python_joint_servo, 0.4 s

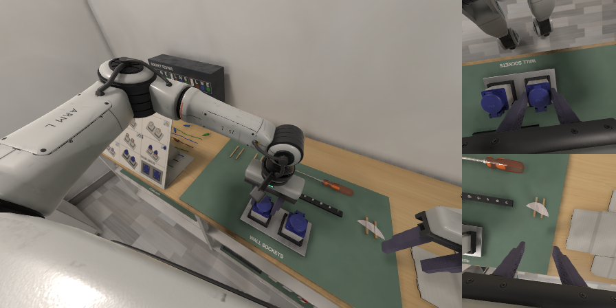R joints 85 82 -91 126 -94 86 56, 340 -351 115, 0 0 -100, -21 -98 0, 66. L joints 94 11 -104 103 -89 76 -101, 372 -8 89, 0 0 -100, 20 98 0, 54. Torso joints 379. Base. Camera 145 24 547, 64 21 -74, 31 -95 0
right.servo_j([1.485, 1.432, -1.586, 2.203, -1.638, 1.499, 0.980])
right.gripper.move(0.066)
left.servo_j([1.637, 0.198, -1.816, 1.797, -1.560, 1.333, -1.755])
left.gripper.move(0.054)
torso.move(0.379)
base.move(0.000, 0.000, 0.000)

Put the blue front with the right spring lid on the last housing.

right.servo_j([1.485, 1.428, -1.587, 2.196, -1.636, 1.499, 0.977])
left.servo_j([1.616, 0.193, -1.831, 1.785, -1.580, 1.317, -1.759])
left.gripper.move(0.044)
